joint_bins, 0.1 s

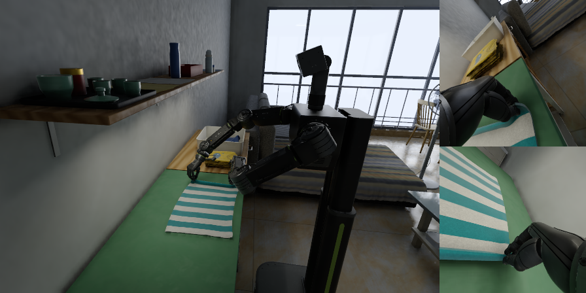R joints 80 27 -130 52 -6 27 93, 631 -180 815, 6 7 -100, 56 82 9, 0, tips 13 26 105, 18 40 105, 4 36 104, -10 38 102, -23 40 92. L joints 53 1 -93 82 46 -48 14, 380 -189 805, 0 3 -100, -26 96 3, 0, tips 11 -32 104, 18 -40 105, 4 -46 107, -12 -37 102, -23 -40 92. Torso joints 765. Base. Camera 288 1062 1500, 14 -93 -35, -99 -16 2

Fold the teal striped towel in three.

128 128 128 129 128 127 128 1 128 128 128 128 128 128 128 128 128 128 128 128 128 128 128 128 128 128 129 128 128 128 0 128 128 128 128 128 128 128 128 128 128 128 128 128 128 128 128 128 128 128
